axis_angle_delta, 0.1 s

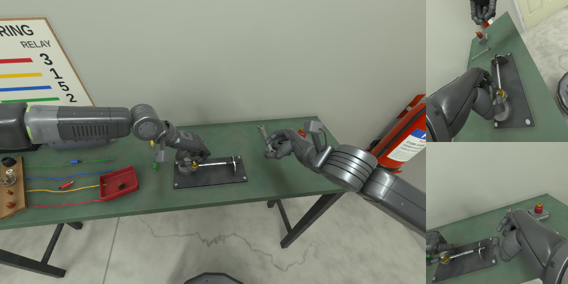R 455 -136 1001, 26 72 -64, 94 -34 0, 5, tips 17 33 106, 18 62 108, 7 44 74, -10 41 66, -21 39 59. L 449 74 923, 0 0 -100, -38 92 0, 8, tips 19 -30 106, 18 -63 108, 7 -45 64, -10 -42 57, -22 -42 52. Head 2 45. Camera 86 2 1404, 69 2 -72, 3 -100 0

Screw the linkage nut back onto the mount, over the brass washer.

right position: 0.0 0.0 0.0; gripper: 0.5; thumb: 0.0 0.0 0.0; index: 0.0 0.0 -0.1; middle: 0.0 0.0 0.0; ring: 0.0 0.0 0.0; little: 0.0 0.0 0.0
left position: -0.1 0.0 0.0; rotation: 0.00 0.00 1.00 16.0; gripper: 0.9; thumb: 0.0 0.0 0.0; index: -0.1 -0.1 0.1; middle: 0.0 0.0 0.0; ring: 0.0 0.0 0.0; little: 0.1 0.1 0.0
head: -0.1 0.0
